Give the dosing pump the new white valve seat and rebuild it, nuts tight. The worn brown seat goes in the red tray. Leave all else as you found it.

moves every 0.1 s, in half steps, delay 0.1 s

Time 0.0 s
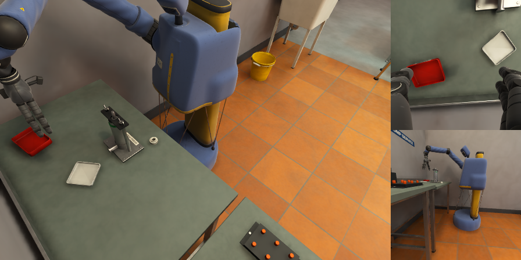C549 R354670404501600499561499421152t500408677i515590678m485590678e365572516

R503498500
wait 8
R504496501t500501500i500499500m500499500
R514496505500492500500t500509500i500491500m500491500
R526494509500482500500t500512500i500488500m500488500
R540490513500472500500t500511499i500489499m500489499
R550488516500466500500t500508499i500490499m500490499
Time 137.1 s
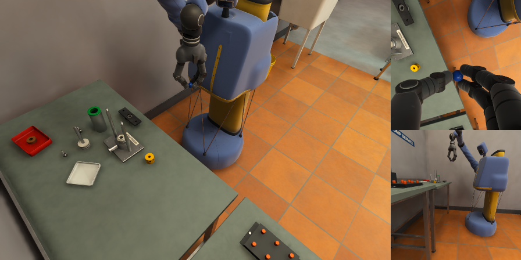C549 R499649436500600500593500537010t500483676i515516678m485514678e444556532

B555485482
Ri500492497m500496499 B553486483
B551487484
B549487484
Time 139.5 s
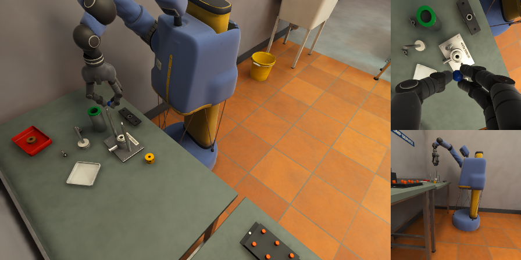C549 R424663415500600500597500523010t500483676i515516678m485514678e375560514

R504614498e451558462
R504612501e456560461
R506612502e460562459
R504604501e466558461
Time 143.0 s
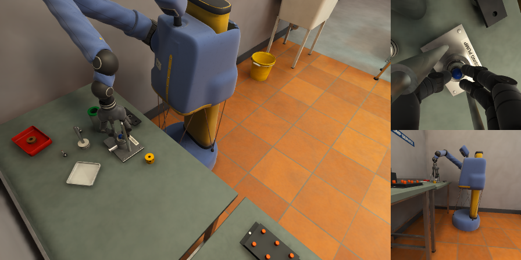C549 R424704414502600500597498523020t500478676i515521678m485520678e363581500

R503418500i500511500m500512500e517456532
R503400500e523450536
R503390500e528448537
R509386494e537448534
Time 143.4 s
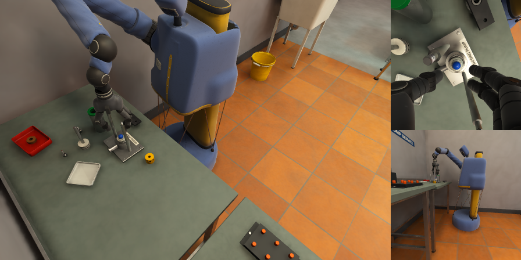C549 R424689414502600500597498523046t500465677i515534678m485534678e366573505

R520390490e544450524
R538410478e553460501
R558436467e561472477
R573476459500500503500e557490455
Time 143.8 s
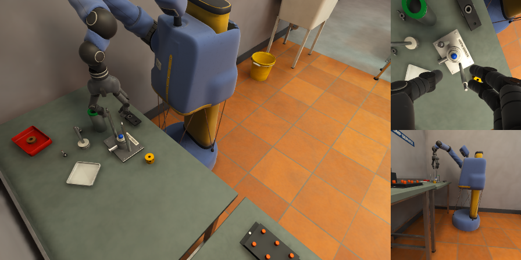C549 R427667412502600500597498523048t500464677i515534678m485534678e375563510

R577502457e549504444
R564516465e536512449
R549520473e523514460
R552534471e522522452
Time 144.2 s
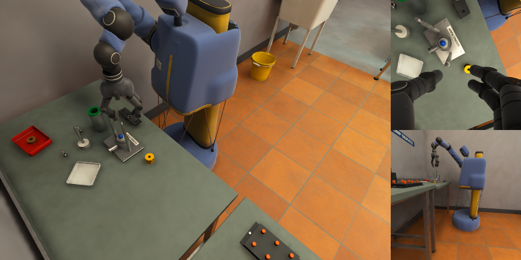C549 R443666403501600500597499523048t500464677i515534678m485534678e388563499

R567554464e528534436
R568576463e525544430
R558590467497500500500e516552433
R538600481e500556441
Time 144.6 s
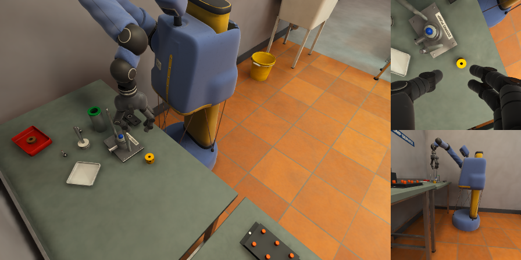C549 R455679396501600501597499523048t500464677i515534678m485534678e394570485

R521606491
R508608499
R503606502
R502586504e483548468
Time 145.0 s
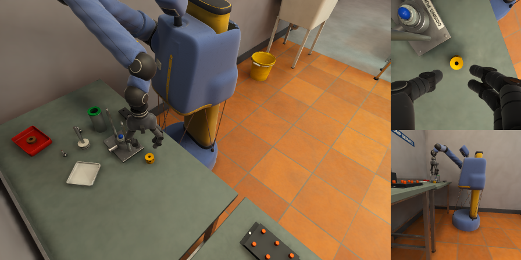C549 R459701394500600500597500523048t500464677i515534678m485534678e391583475

R500560503
R500528503
hold
hold
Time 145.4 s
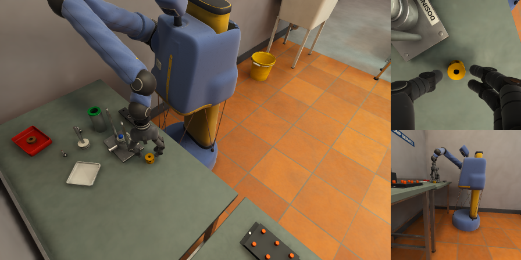C549 R459713394501600499597500523048t500464677i515534678m485534678e390587472

hold
R502498501
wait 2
R500498503
hold
